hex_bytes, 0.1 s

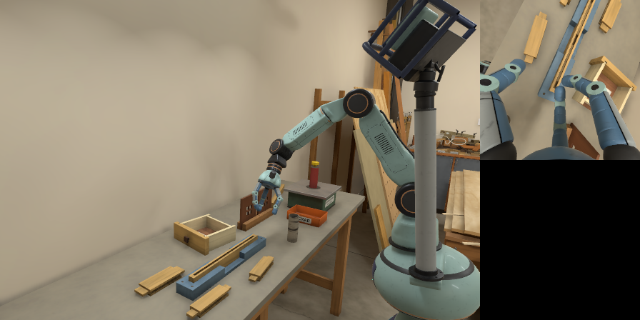R 92 435 1175, -34 82 -47, -82 -1 58, 42, tips 0 -64 146, 10 6 147, -10 6 147. Base. Camera 617, 1 21 98, 100 -3 0

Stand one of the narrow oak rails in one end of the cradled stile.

800800800800800800B308008008008008008008008008007CD8E47FF
